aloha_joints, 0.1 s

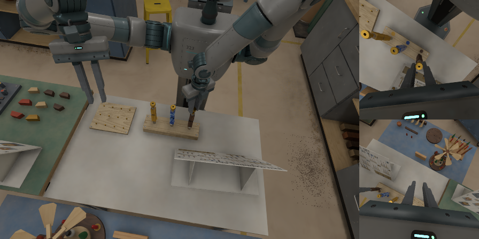R joints 124 57 -79 109 -72 101 38, 533 -303 1289, 37 13 -92, 34 -94 0, 25. L joints 153 -1 -129 133 -38 34 120, 345 0 1047, 0 0 -100, -64 77 0, 24. Torso joints 684. Base. Camera 847 -40 1756, -52 -2 -85, -15 99 7
[2.663, -0.017, -2.257, 2.316, -0.662, 0.601, 2.094, 0.18, 2.171, 0.990, -1.385, 1.911, -1.249, 1.763, 0.664, 0.19, 0.684, 0.000, 0.000, 0.000]

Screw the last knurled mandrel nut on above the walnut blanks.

[2.660, -0.028, -2.264, 2.322, -0.668, 0.583, 2.100, 0.00, 2.171, 0.990, -1.385, 1.911, -1.249, 1.763, 0.664, 0.19, 0.684, 0.000, 0.000, 0.000]
